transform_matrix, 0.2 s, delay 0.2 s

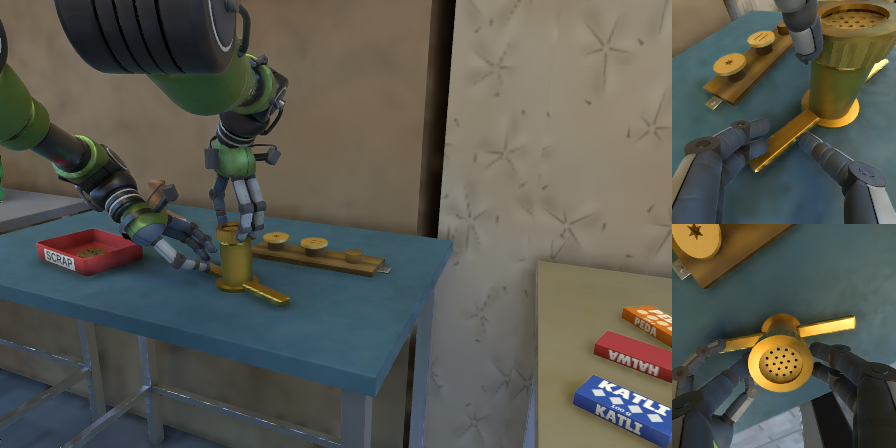R 383 161 105, -1 0 -100, 0 -100 0, 58, tips 0 -42 145, 12 34 146, -12 34 146. L 363 246 31, 71 -35 -61, -57 -79 -21, 29, tips 0 24 146, 12 -23 146, -12 -23 147. Base. Camera -1 -509 328, 65 71 -28, 74 -67 1
right matrix: 1.000 0.003 -0.009 0.383 0.003 -1.000 -0.004 0.161 -0.009 0.004 -1.000 0.105; gripper: 0.058; thumb: 0.000 -0.042 0.145; index: 0.012 0.034 0.146; middle: -0.012 0.034 0.146
left matrix: 0.412 -0.570 0.711 0.363 -0.498 -0.794 -0.349 0.246 0.763 -0.210 -0.611 0.031; gripper: 0.029; thumb: 0.000 0.024 0.146; index: 0.012 -0.023 0.146; middle: -0.012 -0.023 0.147
base: 0.000 0.000 0.000

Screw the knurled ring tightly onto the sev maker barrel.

right matrix: 0.591 0.806 -0.002 0.385 0.806 -0.591 -0.002 0.163 -0.003 -0.001 -1.000 0.104; gripper: 0.075; thumb: 0.000 -0.049 0.145; index: 0.012 0.043 0.146; middle: -0.012 0.044 0.146
left matrix: 0.430 -0.571 0.699 0.363 -0.487 -0.799 -0.353 0.246 0.760 -0.189 -0.622 0.024; gripper: 0.032; thumb: 0.000 0.023 0.145; middle: -0.012 -0.027 0.149
